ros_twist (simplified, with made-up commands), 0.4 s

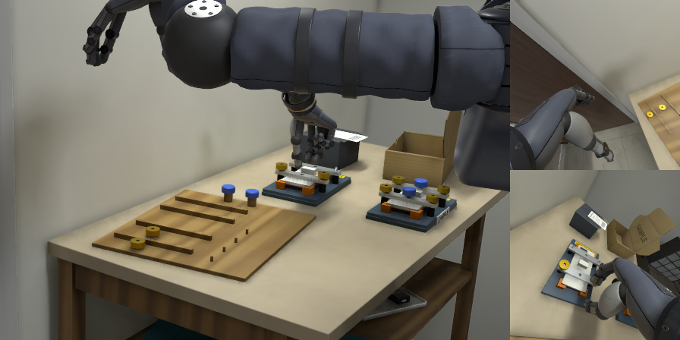R 463 -522 92, 0 0 -100, -31 -95 0, 36, tips 15 21 124, 23 72 125, 6 72 125, -10 40 66, -21 40 59. L 610 -3 358, 0 0 -100, -100 0 0, 96, tips 15 12 123, 21 -106 124, 4 -106 125, -13 -107 122, -28 -104 102. Base. Camera 72 1142 578, 28 -92 -29, -95 -30 6

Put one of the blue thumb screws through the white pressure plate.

right_twist: {linear: {x: 0.128, y: 0.158, z: -0.006}, angular: {x: 0.01, y: -0.01, z: 0.61}}
right_gripper: {position: 0.036}
right_thumb: {thumb_x: 0.000, thumb_y: 0.000, thumb_z: 0.000}
right_index: {index_x: 0.000, index_y: 0.000, index_z: 0.000}
right_middle: {middle_x: 0.000, middle_y: 0.000, middle_z: 0.000}
right_ring: {ring_x: 0.000, ring_y: 0.000, ring_z: 0.000}
right_little: {little_x: -0.001, little_y: -0.003, little_z: 0.002}
left_twist: {linear: {x: 0.000, y: 0.000, z: 0.000}, angular: {x: 0.00, y: 0.00, z: 0.00}}
left_gripper: {position: 0.096}
left_thumb: {thumb_x: 0.000, thumb_y: 0.000, thumb_z: 0.000}
left_index: {index_x: 0.000, index_y: 0.000, index_z: 0.000}
left_middle: {middle_x: 0.000, middle_y: 0.000, middle_z: 0.000}
left_ring: {ring_x: 0.000, ring_y: 0.000, ring_z: 0.000}
left_little: {little_x: 0.000, little_y: 0.000, little_z: 0.000}
cmd_vel: {linear: {x: 0.000, y: 0.000}, angular: {z: 0.000}}
